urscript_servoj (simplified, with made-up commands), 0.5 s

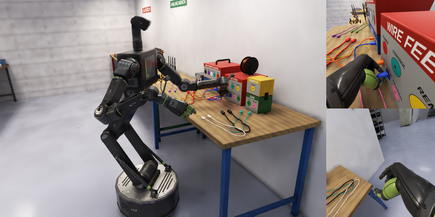R joints -12 50 25 121 61 -56 63, 457 -358 1020, 43 67 -61, 84 -55 -1, 19, tips 15 23 124, 15 71 125, 6 43 74, -10 40 66, -22 39 59. L joints 41 9 5 57 -46 -92 129, 573 480 861, 43 39 -81, 66 -75 -1, 3, tips 12 -34 123, 16 -59 125, 7 -45 63, -10 -43 56, -22 -42 50. Torso joints 448. Base. Camera 723 -1471 1457, -33 88 -34, 94 33 -5
right: servoj([-0.2032, 0.8716, 0.4386, 2.1182, 1.0714, -0.9803, 1.0924])
right: rq_move(204)
right: set_thumb([0.015, 0.023, 0.124])
right: set_index([0.015, 0.071, 0.125])
right: set_middle([0.006, 0.043, 0.074])
right: set_ring([-0.010, 0.040, 0.066])
right: set_little([-0.022, 0.039, 0.059])
left: servoj([0.7212, 0.1619, 0.0858, 0.9873, -0.7992, -1.5975, 2.2560])
left: rq_move(248)
left: set_thumb([0.012, -0.034, 0.123])
left: set_index([0.016, -0.059, 0.125])
left: set_middle([0.007, -0.045, 0.063])
left: set_ring([-0.010, -0.043, 0.056])
left: set_little([-0.022, -0.042, 0.050])
set_torso([0.448])
set_base([0.000, 0.000, 0.0000])

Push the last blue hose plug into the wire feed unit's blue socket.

right: servoj([-0.1971, 0.8733, 0.4313, 2.1161, 1.0678, -0.9806, 1.0957])
right: rq_move(205)
right: set_middle([0.007, 0.043, 0.074])
right: set_ring([-0.010, 0.040, 0.065])
right: set_little([-0.021, 0.039, 0.059])
left: servoj([0.7590, 0.1682, 0.0834, 0.9179, -0.7999, -1.5582, 2.2783])
left: rq_move(255)
left: set_thumb([0.019, -0.067, 0.108])
left: set_index([0.023, -0.025, 0.107])
left: set_ring([-0.011, -0.042, 0.056])
set_base([0.000, 0.000, 0.0001])
